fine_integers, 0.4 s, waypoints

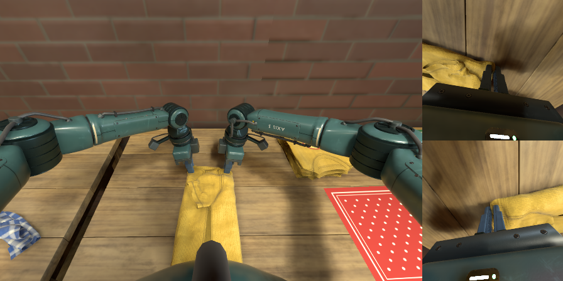R 531 -54 839, -6 14 -99, -100 -1 6, 7. L 530 70 841, -6 -15 -99, 100 0 -7, 7. Base. Head 0 42. Camera 113 0 1343, 74 0 -67, 0 -100 0
53069,-5358,83906,-21851,21701,2188,663,53031,6978,84080,21664,21782,-2347,697,0,0,0,14,7330

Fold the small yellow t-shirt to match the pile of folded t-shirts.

52115,-5327,86439,-21765,21574,1870,126,52050,7050,86740,21573,21643,-2035,242,10,-6,-2,14,7358
